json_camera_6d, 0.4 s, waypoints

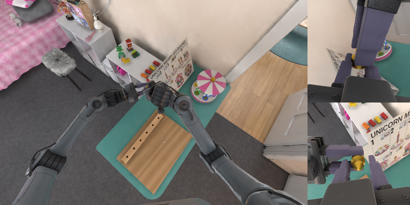R -20 -78 656, -23 -27 94, 88 -47 8, 40. L -29 -85 686, 92 -33 20, 26 91 32, 28. Base. Head -6 69. Camera 911, 0 -36 -93
{"right": {"position": [-0.020, -0.078, 0.656], "rotation": [-0.420, -0.840, -0.344, 0.877, -0.473, 0.083], "gripper": 0.040}, "left": {"position": [-0.029, -0.085, 0.686], "rotation": [0.288, 0.239, -0.927, 0.256, 0.914, 0.315], "gripper": 0.028}, "base": [0.000, 0.000, 0.000], "head": [-0.098, 1.200]}

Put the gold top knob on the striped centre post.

{"right": {"position": [-0.019, -0.078, 0.656], "rotation": [-0.415, -0.842, -0.344, 0.881, -0.467, 0.080], "gripper": 0.002}, "left": {"position": [-0.029, -0.085, 0.686], "rotation": [0.288, 0.239, -0.927, 0.256, 0.914, 0.315], "gripper": 0.000}, "base": [0.000, 0.000, 0.001], "head": [-0.098, 1.200]}
